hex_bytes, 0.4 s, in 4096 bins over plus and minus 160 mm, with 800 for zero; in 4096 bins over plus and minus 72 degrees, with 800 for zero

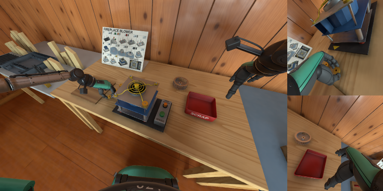R 349 268 278, 0 100 0, 63 0 78, 96, tips 15 -12 123, 21 106 124, 4 106 125, -13 107 122, -28 104 102. L -229 471 412, 0 100 2, -90 0 -43, 19, tips 15 -28 124, 24 -61 125, 6 -64 125, -11 -43 56, -22 -42 51. Base. Head 4 41. Camera 488, -1 75 66, 100 1 0

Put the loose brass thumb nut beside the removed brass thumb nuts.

8008008008008008000008008008008008008008008008008008008008008008007FA7FF7C88008007F2B4E7FD86D80380479180280079F8047FB80380C800800800800800800800800
